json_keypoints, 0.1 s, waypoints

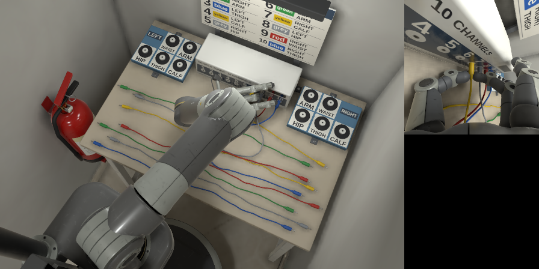R 723 -25 42, 76 -46 -46, 6 -65 76, 5, tips 0 -16 157, 30 95 177, 0 12 159, -30 95 176. Base. Camera 60 -271 1470, 29 21 -93, 52 -85 -3
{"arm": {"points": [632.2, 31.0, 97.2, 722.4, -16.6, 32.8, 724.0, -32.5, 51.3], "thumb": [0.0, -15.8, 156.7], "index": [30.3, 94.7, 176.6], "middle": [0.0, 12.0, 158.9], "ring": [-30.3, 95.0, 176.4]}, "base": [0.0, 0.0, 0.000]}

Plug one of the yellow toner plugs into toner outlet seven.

{"arm": {"points": [635.5, 31.9, 98.3, 725.6, -14.3, 32.3, 727.3, -33.1, 54.1], "thumb": [0.0, -18.4, 156.3], "index": [30.3, 95.7, 176.6], "middle": [0.0, 15.0, 158.9], "ring": [-30.3, 94.6, 176.6]}}
